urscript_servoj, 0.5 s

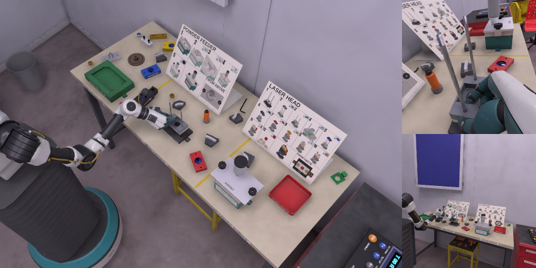R joints 24 6 75 -47 -71 125, 584 -414 83, 69 -22 -69, -27 -96 4, 10, tips 15 28 124, 15 62 126, 7 45 63, -11 43 56, -22 42 51. Torso joints 390. Base. Camera -224 -1065 1503, 47 28 -84, 51 -86 0
servoj([0.4180, 0.1054, 1.3142, -0.8164, -1.2369, 2.1848])
rq_move(228)
set_thumb([0.015, 0.028, 0.124])
set_index([0.015, 0.062, 0.126])
set_middle([0.007, 0.045, 0.063])
set_ring([-0.011, 0.043, 0.056])
set_little([-0.022, 0.042, 0.051])
set_torso([0.390])
set_base([0.000, 0.000, 0.0000])

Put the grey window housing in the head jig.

servoj([0.4173, 0.1073, 1.3118, -0.8149, -1.2354, 2.1849])
rq_move(206)
set_thumb([0.015, 0.020, 0.124])
set_index([0.015, 0.071, 0.125])
set_middle([0.007, 0.045, 0.064])
set_ring([-0.011, 0.043, 0.057])
set_little([-0.021, 0.041, 0.051])
set_base([0.000, 0.000, 0.0001])
